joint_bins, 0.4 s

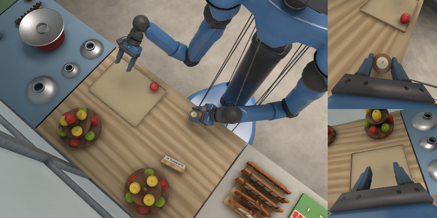R joints 63 6 131 39 -109 140, 376 -498 173, 67 0 -74, 0 -100 0, 61. L joints -39 -14 127 24 -73 149, 330 -96 61, 23 -68 -70, -95 -32 0, 51. Torso joints 646. Base. Camera 760 61 1373, -26 -21 -94, -62 78 0

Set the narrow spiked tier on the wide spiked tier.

128 128 128 128 128 128 166 127 130 135 127 120 132 120 128 128 128 128
